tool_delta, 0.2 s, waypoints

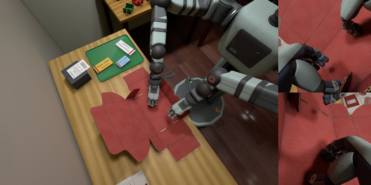R 67 744 274, 1 100 -1, -16 -1 -99, 46, tips 13 10 105, 18 69 106, 4 68 105, -10 69 102. L 162 691 192, -1 100 -1, 85 1 52, 43, tips 13 -12 104, 17 -68 105, 4 -68 105, -11 -69 102. Base. Camera 759, -2 92 39, 100 3 0

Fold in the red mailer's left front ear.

R500498512501500500484t501508499i500500500m500504501r500500500 L511513509500500500501t501501500i500500500m500500500r500500500 B500500500
